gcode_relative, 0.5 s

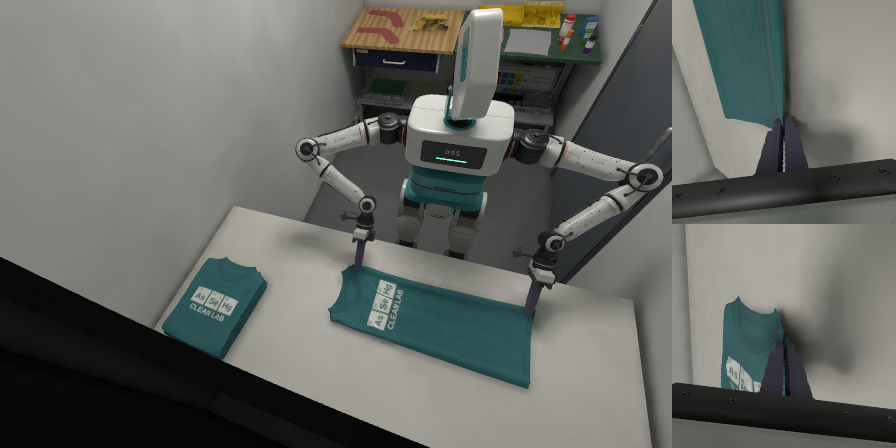R 458 -258 36, 65 0 -76, -76 1 -65, 4. L 463 358 36, 65 0 -76, -76 0 -65, 4. Base. Camera 1039 -7 1218, -52 -28 -81, -33 94 -11

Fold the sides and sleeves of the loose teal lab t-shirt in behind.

T1 G91 G1 X-4.1 Y0.3 Z-3.5 A0.0 B0.7 C0.0 S1.7
T2 G91 G1 X-4.5 Y-0.4 Z-3.3 A0.1 B0.7 C0.0 S1.5
